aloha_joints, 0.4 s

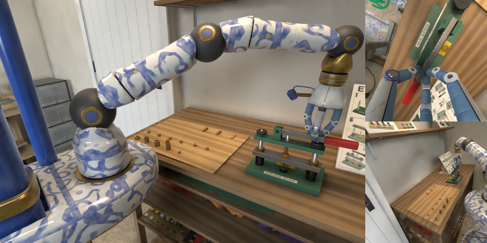R joints 25 60 -37 45 35 86 -62, 547 -368 173, 0 9 -100, 98 19 2, 8, tips 0 -20 146, 7 4 146, -6 4 148. Torso joints 534. Base. Camera -104 -559 464, 59 72 -38, 76 -65 -6
[0.438, 1.044, -0.647, 0.794, 0.609, 1.498, -1.085, 0.06, 0.000, -0.020, 0.146, 0.007, 0.004, 0.146, -0.006, 0.004, 0.148, 0.534, 0.000, 0.000, 0.000]

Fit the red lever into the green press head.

[0.438, 1.044, -0.647, 0.796, 0.608, 1.497, -1.086, 0.29, 0.000, -0.035, 0.147, 0.026, 0.015, 0.146, -0.026, 0.015, 0.146, 0.534, 0.000, 0.000, 0.000]
